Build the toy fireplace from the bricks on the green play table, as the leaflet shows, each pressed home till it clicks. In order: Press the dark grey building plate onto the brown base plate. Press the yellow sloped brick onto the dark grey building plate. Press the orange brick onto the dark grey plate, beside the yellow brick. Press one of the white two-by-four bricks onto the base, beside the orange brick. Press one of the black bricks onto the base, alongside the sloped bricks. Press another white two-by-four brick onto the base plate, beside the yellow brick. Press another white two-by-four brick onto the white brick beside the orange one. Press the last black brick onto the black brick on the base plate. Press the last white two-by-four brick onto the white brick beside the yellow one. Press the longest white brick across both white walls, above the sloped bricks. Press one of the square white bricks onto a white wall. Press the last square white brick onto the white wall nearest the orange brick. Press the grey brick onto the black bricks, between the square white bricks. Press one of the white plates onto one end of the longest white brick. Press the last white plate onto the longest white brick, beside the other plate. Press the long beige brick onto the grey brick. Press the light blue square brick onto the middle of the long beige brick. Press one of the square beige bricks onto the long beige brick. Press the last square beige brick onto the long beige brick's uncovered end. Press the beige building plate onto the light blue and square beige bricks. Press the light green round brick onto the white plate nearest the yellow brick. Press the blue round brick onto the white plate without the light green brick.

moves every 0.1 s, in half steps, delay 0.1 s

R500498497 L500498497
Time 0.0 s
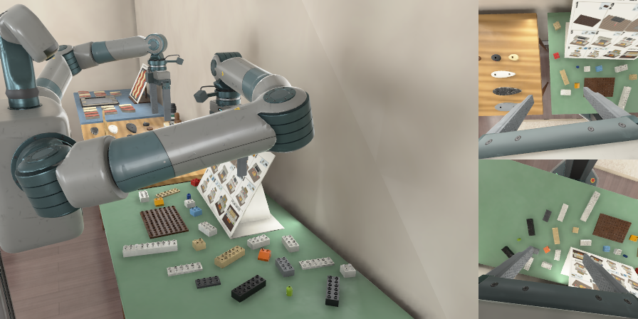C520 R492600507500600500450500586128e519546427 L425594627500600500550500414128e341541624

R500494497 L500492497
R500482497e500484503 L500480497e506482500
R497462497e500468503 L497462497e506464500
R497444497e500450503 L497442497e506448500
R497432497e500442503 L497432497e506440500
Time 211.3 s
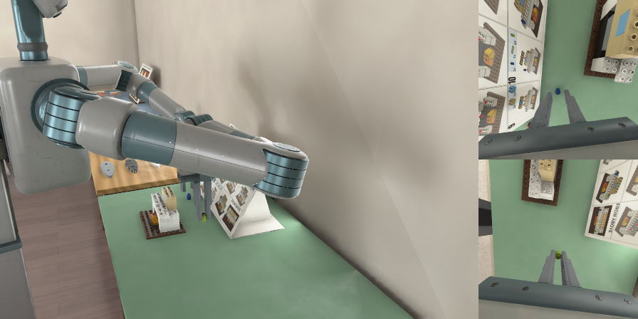C520 R469640515501600500594499535014e519577451 L450660606500600500418500442031e385558648

R386468589
R385468588
R385468588e459480672
R390472584e455460662
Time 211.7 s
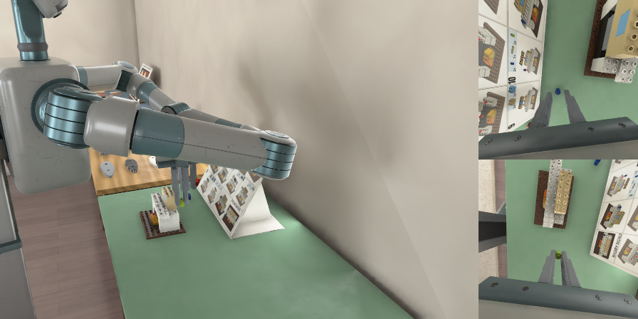C520 R451635530501600500594500535014e515577480 L450660606500600500418500442031e385558648

R409488569e458468627
R432508550e466490585
R460520528501502501500e478510541
R481524512
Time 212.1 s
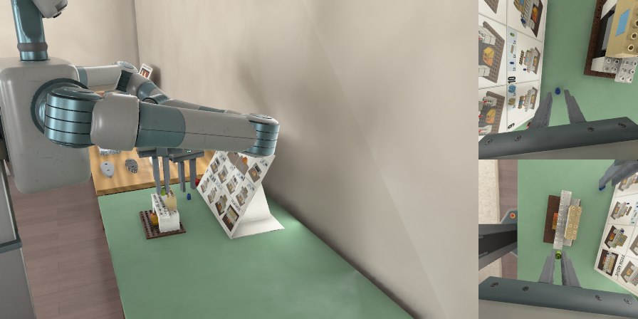C520 R437634541501600499594500535014e508574498 L450661606500600500418500442031e385558648

R494522503
R499518499
R499512499
R499508499
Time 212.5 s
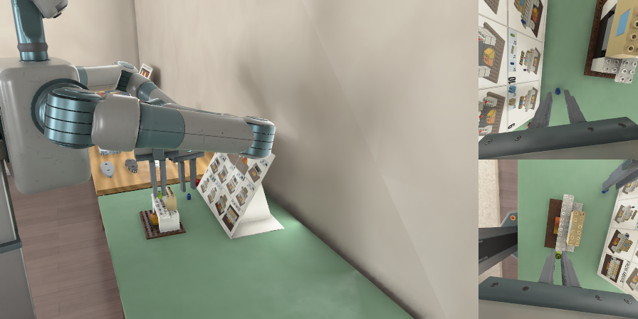C520 R436637542500600500594500534014e508576498 L450660606500600500418500442031e385558648

hold
hold
hold
hold
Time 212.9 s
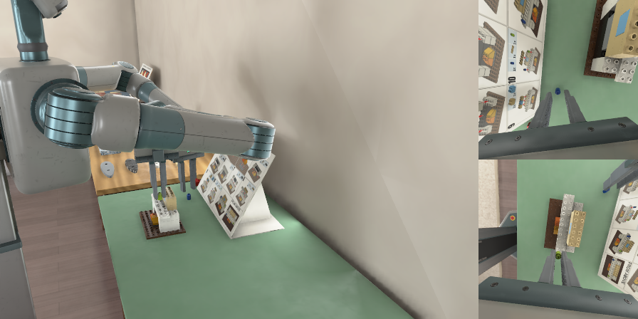C520 R436638542500600500594500534014e508577498 L450660606500600500418500442031e385558648

hold
hold
R500500494 L502498496
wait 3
R500498497
hold
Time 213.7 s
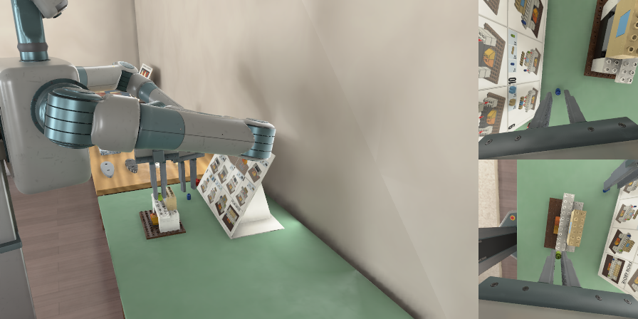C520 R436638541500600500594500534014e508577497 L450661606500600500418500442031e385558648

hold
R499530496
R499558496
R499568496
R500554497
R499536496
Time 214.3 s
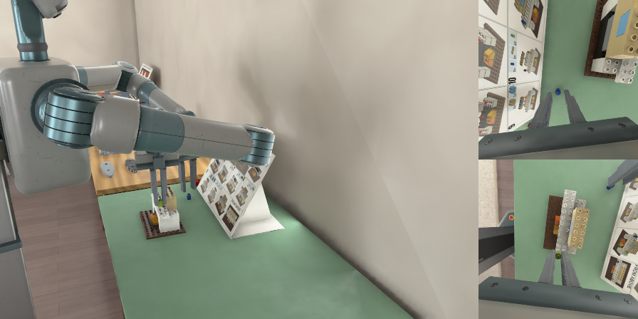C520 R436646541500600500594500534014e507583495 L450661606500600500418500442031e385558648

R500524497
R499514499
R499504501
R497500497
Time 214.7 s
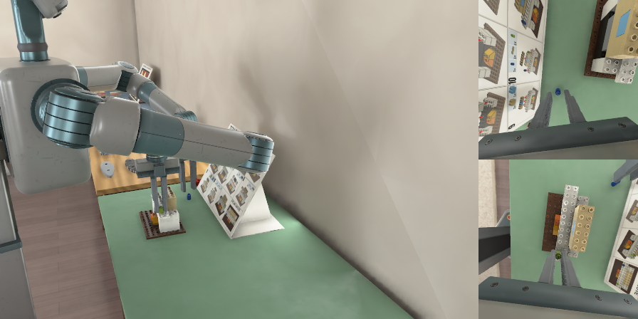C520 R436650541500600500594500534014e506585495 L450660606500600500418500442031e385558648

R496500496
R499500493
R503500494
R503500497
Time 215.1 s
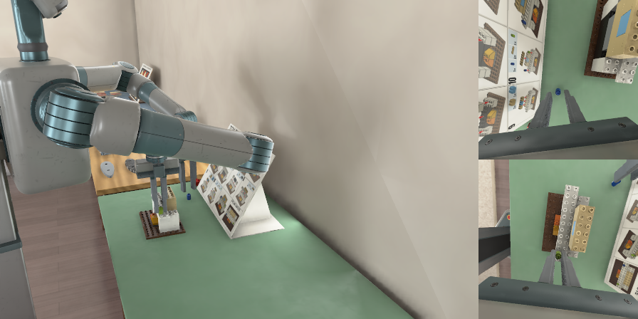C520 R436650541500600500594500534014e507585494 L450661606500600500418500442031e385558648

R503502503
R500506503
R499512499
hold
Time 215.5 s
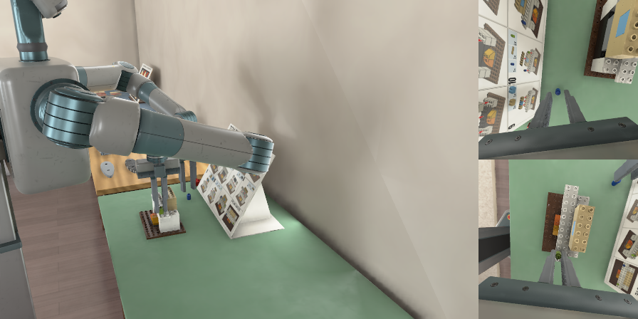C520 R436651541500600500594500534014e506585494 L450660606500600500418500442031e385558648

hold
hold
R499504496 L499518499
R499500496 L499538501
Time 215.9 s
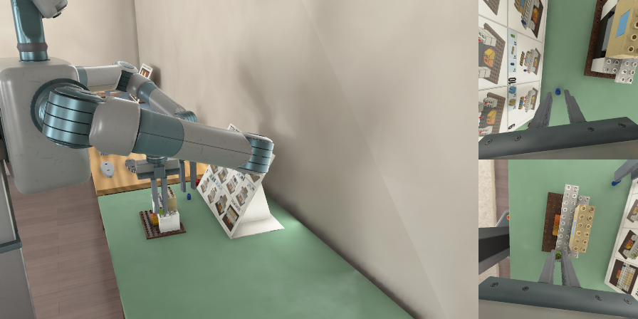C520 R436651541500600500594500534014e506586494 L450661606500600500418500442031e385558648

L499546501
L497542500
L499526499
hold
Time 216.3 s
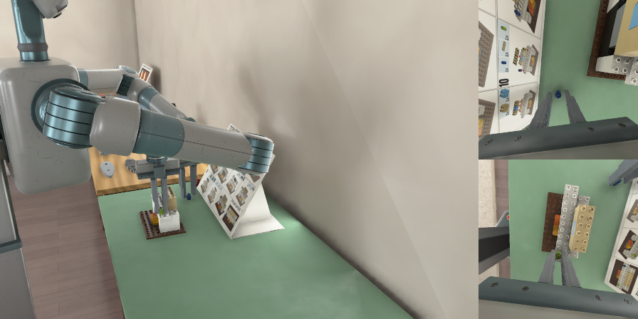C520 R436651541500600500594500534014e506586494 L450668606500600500418500442031e386563647

L500504497
R497500497500500500510 L500500497500500500469
R497500497500500500507
hold
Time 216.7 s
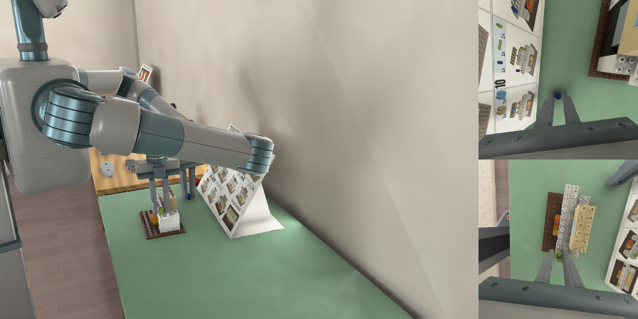C520 R436651541500600500594500534021e506586494 L450669606500600500418500442014e386563647

hold
R500496497 L499496499
R500484497 L499488499
R501472499 L499476499
R500458500 L500460497
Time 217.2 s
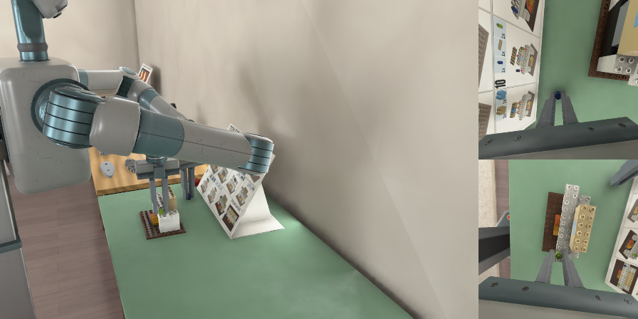C520 R436650541500600500594500534021e507585495 L450668606500600500418500442014e386563647

R499448499 L497446497e500466503
R497442497 L495430494
R502440496 L489416488
R515440484 L481396476
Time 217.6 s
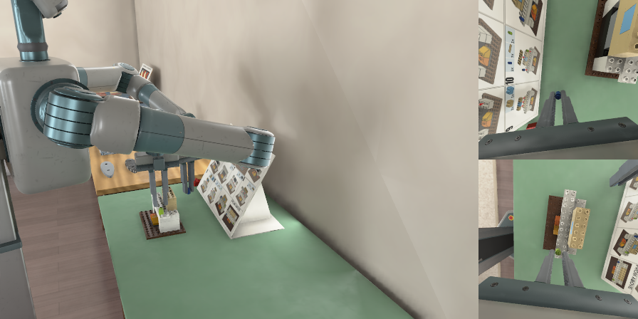C520 R436642541500600500594500534021e508579496 L450660606500600500418500442014e384556648

R534442472 L473382465
R564450448 L460382450e481434506
R589460431500500500540 L447394435e490436501
R606466418500500500540 L431422417
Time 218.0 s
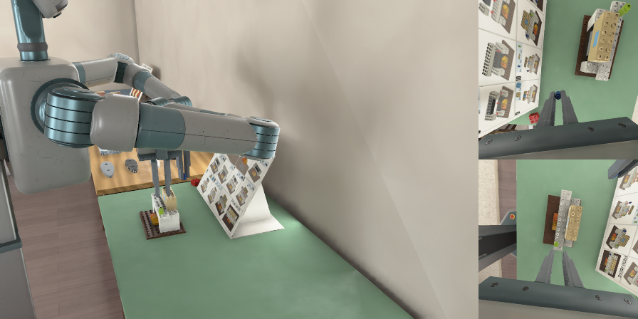C520 R443634536500600500594500534022e514573487 L445642601501600500418501442014e381546649

R611470411500500500540 L420446402
R614472408499500499540 L411466392
R611474414499500499540 L411476392
R591490428499500499526 L424494410
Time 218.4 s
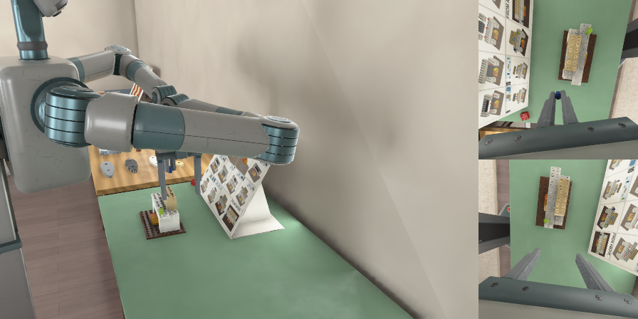C520 R460629523500600501594500534115e521567460 L433633586501600500418501442014e382542649

R567506445 L443512433499502501500
R538512468e502496439 L467524460e522520491
L483526481
L492524494
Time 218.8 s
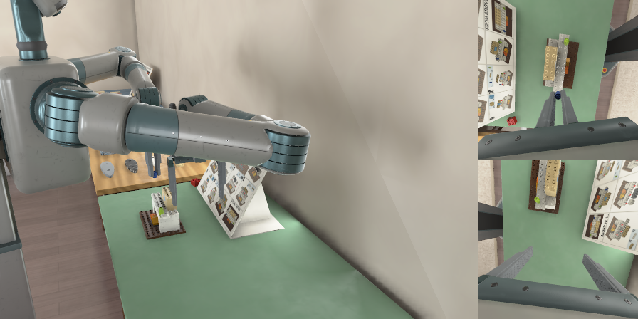C520 R471629514500600501594500534128e521566447 L425635575500600500418500443014e386545647

R500500497 L496518498
L499512499
L499508499
hold
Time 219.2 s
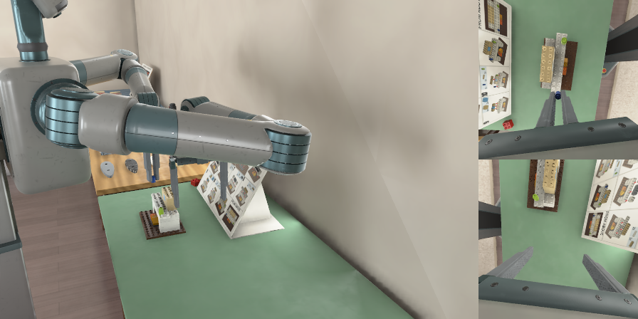C520 R471630514500600500594500534128e521566446 L424638575500600500418500443014e387547647

hold
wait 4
R499498501 L497500500
hold
hold
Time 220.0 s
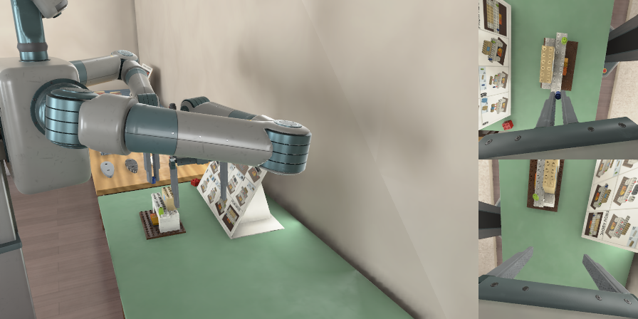C520 R471630514500600500594499534128e521566446 L424638575500600500418500443014e387547647

R497498500
hold
hold
L496530498
L494558500
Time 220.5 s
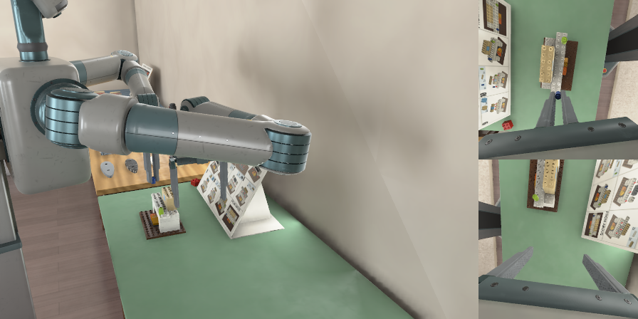C520 R471630514501600500594499534128e521566447 L424639575500600500418500443014e387548647

L494566500
L496554501
L497536500501500499500
L497524500
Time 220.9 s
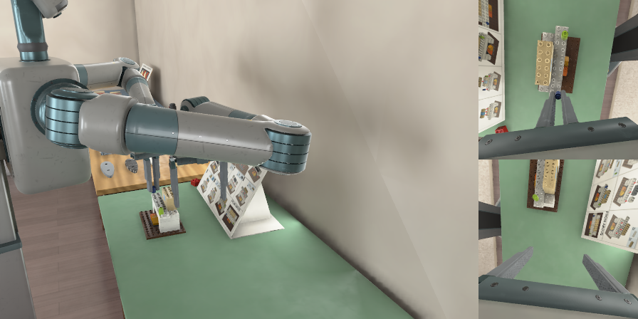C520 R471630515500600500594499534128e521566447 L423649575500600500418500443014e387555647

L499512501
L500504503
L497500500
L494500497
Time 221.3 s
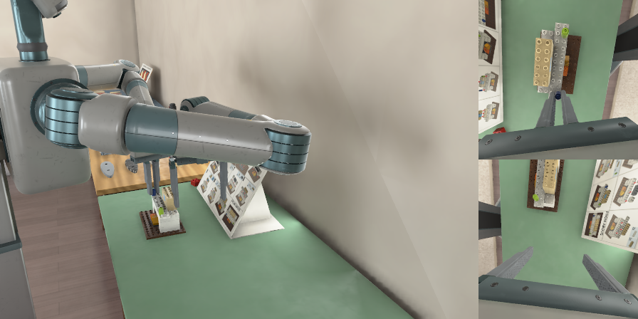C520 R471630514501600500594499534128e521566447 L424650576500600500418500443014e387556647

L497500494
L502502493
L503502497
L501502504
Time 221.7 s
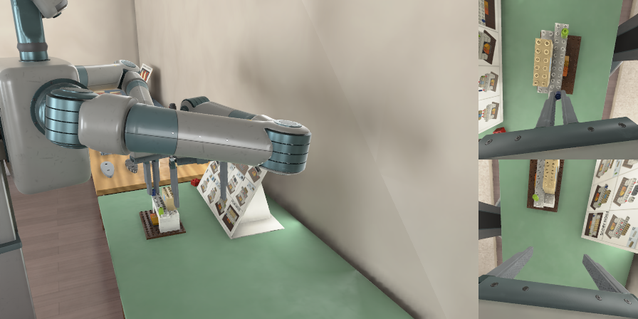C520 R471630514501600500594499534128e521566447 L424650575500600500418500443014e388557647

L500508503
L497512500
hold
hold
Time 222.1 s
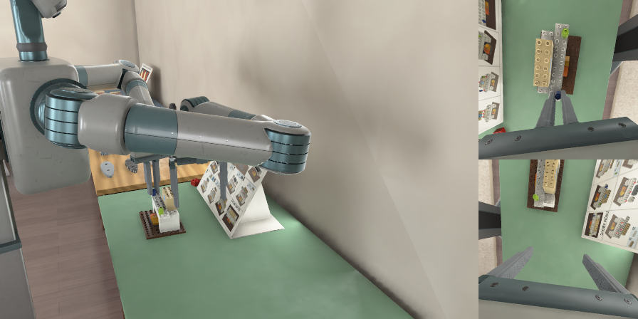C520 R471630514501600500594499534128e521566447 L424650575500600500418500443014e387557647

hold
L497504500
L497496500
L499496499
hold
L499500499
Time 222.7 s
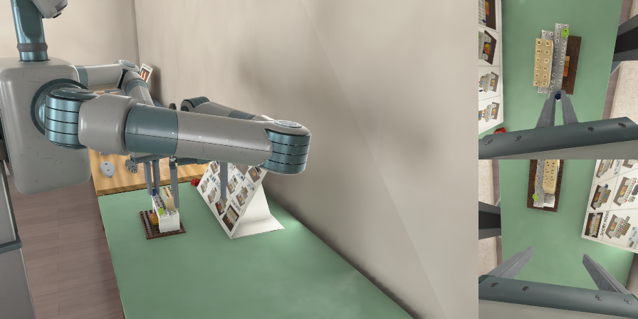C520 R471630514500600500594500534128e521566447 L424650575500600500418500443014e387557647

L497502497
L497502500e501498499
L499500501e499496501
L497500500e500496500
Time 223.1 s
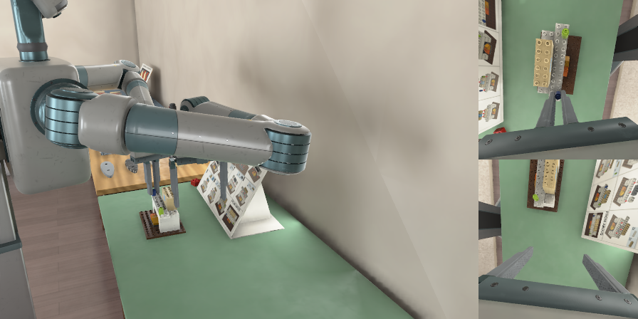C520 R471630514501600500594499534128e521565447 L424650575500600500418500443014e387556647

L494500497e503500497
L497500494e507502496
L500500494e509502495
L503500500e501502499
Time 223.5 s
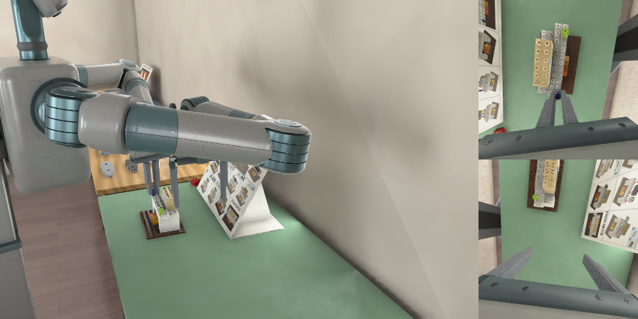C520 R471630514500600500594500534128e521566447 L423650575500600500418500443014e388556647

L501502504e496500501
L498508504
L497512500
L496512498
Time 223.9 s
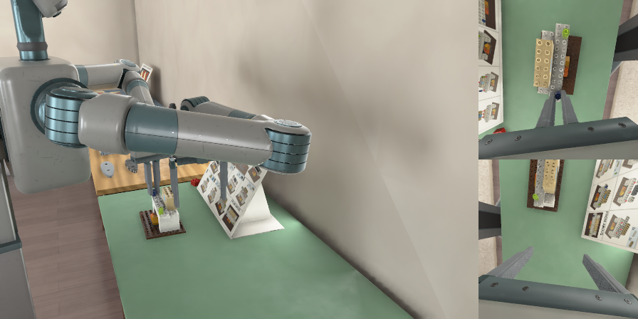C520 R471630514501600500594499534128e521565447 L424651575500600500418500443014e387557647

hold
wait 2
L496502498
L496500498500500500510
L496500498500500500507
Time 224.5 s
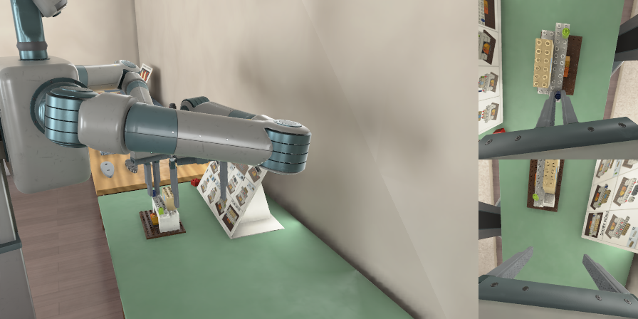C520 R471630514500600500594499534128e521565447 L424651575500600500418500443015e387557647

L497498497
hold
L499494499
L499484499
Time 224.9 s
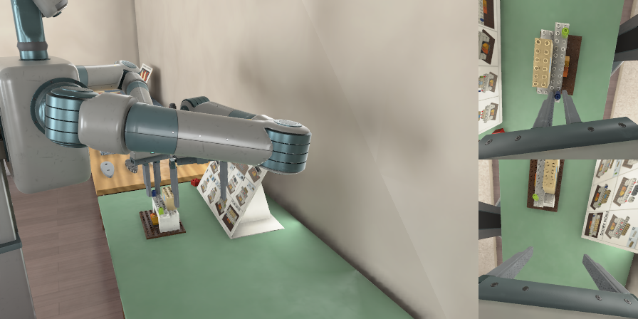C520 R471630514500600500594499534128e521565447 L423651575500600500418500443021e388557647

L499472499
L499458499
L499448499
L499442499
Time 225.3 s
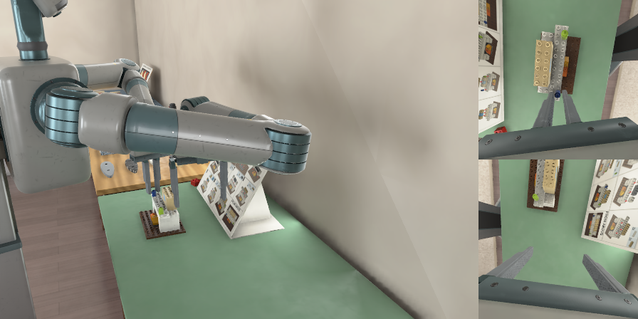C520 R471630514500600500594499534128e521565447 L424647575500600500418500443021e387553647

L497438503
L488438516
L477442537
L458450567
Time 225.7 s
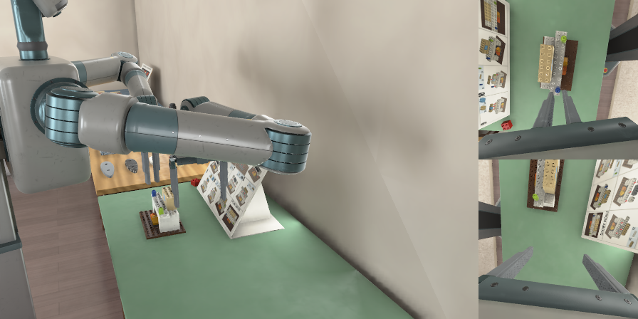C520 R471630514500600500594500534128e521565447 L423637577500600500418501443021e383546649

L443460592499500501540e357464535
L432466610500500500540
L426470618500500500540
L426470621501500501540
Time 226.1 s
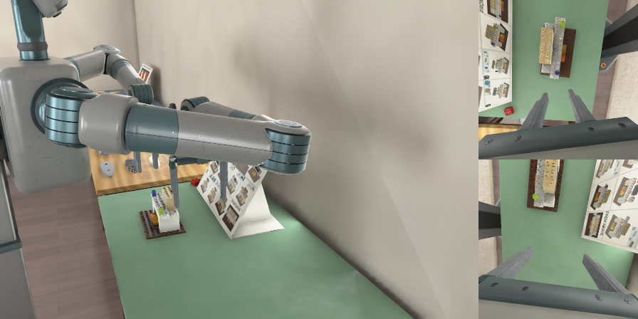C520 R471630514500600500594500534128e521566447 L415631591500600500418500443075e358541654

L427474617501500501540
L441490596501500501526
L455508570
L474514540
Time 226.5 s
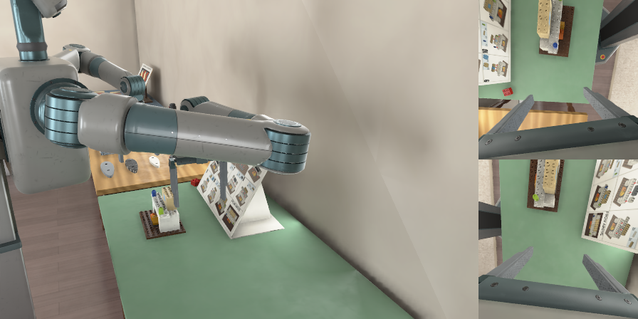C520 R471630515501600500594499534128e521566447 L404628609500600499418500443127e333543654

hold
hold
hold
hold
